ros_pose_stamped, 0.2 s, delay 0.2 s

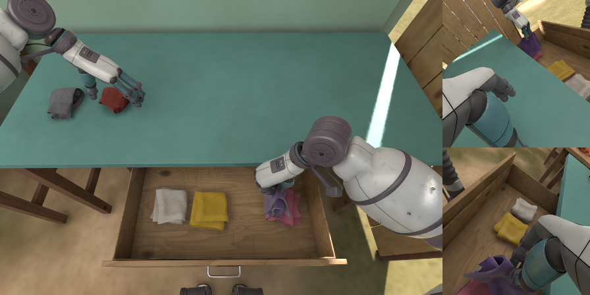R 393 -161 810, 0 -24 -97, 1 97 -24, 2, tips 20 43 154, 30 67 155, 6 65 155. L 639 327 933, 0 4 -100, 12 99 4, 119, tips 21 14 151, 30 -130 153, 6 -130 155. Base. Head 0 60. Camera 175 0 1439, 50 0 -87, 0 -100 0
right_pose: {position: {x: 0.3930, y: -0.1610, z: 0.8096}, orientation: {x: 0.006, y: 0.993, z: -0.122, w: 0.003}}
right_gripper: {position: 0.0021}
right_thumb: {thumb_x: 0.0200, thumb_y: 0.0430, thumb_z: 0.1537}
right_index: {index_x: 0.0297, index_y: 0.0665, index_z: 0.1546}
right_middle: {middle_x: 0.0056, middle_y: 0.0646, middle_z: 0.1547}
left_pose: {position: {x: 0.6394, y: 0.3272, z: 0.9327}, orientation: {x: -0.060, y: -0.998, z: -0.019, w: 0.001}}
left_gripper: {position: 0.1190}
left_thumb: {thumb_x: 0.0212, thumb_y: 0.0140, thumb_z: 0.1515}
left_index: {index_x: 0.0299, index_y: -0.1295, index_z: 0.1534}
left_middle: {middle_x: 0.0058, middle_y: -0.1300, middle_z: 0.1549}
base: {forward: 0.0000, left: 0.0000, turn_left: 0.000}
head: {pan: 0.001, tilt: 1.052}

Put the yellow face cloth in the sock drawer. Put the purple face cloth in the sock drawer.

right_pose: {position: {x: 0.3932, y: -0.1592, z: 0.7888}, orientation: {x: 0.006, y: 0.993, z: -0.121, w: 0.003}}
right_gripper: {position: 0.0000}
right_thumb: {thumb_x: 0.0238, thumb_y: 0.0654, thumb_z: 0.1460}
right_index: {index_x: 0.0291, index_y: 0.0538, index_z: 0.1496}
right_middle: {middle_x: 0.0062, middle_y: 0.0580, middle_z: 0.1516}
left_pose: {position: {x: 0.6895, y: 0.3690, z: 0.9254}, orientation: {x: -0.069, y: -0.998, z: -0.007, w: -0.001}}
left_thumb: {thumb_x: 0.0212, thumb_y: 0.0142, thumb_z: 0.1522}
left_index: {index_x: 0.0298, index_y: -0.1299, index_z: 0.1541}
left_middle: {middle_x: 0.0059, middle_y: -0.1300, middle_z: 0.1549}
base: {forward: -0.0001, left: 0.0001, turn_left: 0.000}
head: {pan: 0.001, tilt: 1.055}
